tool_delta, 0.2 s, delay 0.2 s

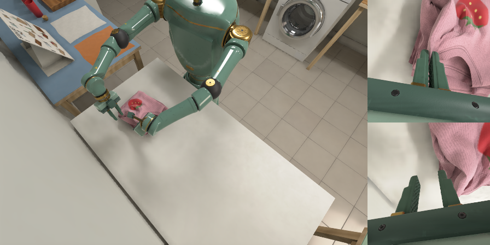R -361 821 421, 25 92 -31, 60 10 79, 30. L -243 832 379, -48 78 39, 60 -3 80, 4. Base. Camera 948, -2 91 42, 100 2 0

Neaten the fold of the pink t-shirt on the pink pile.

L492494498500501499496 B500500500
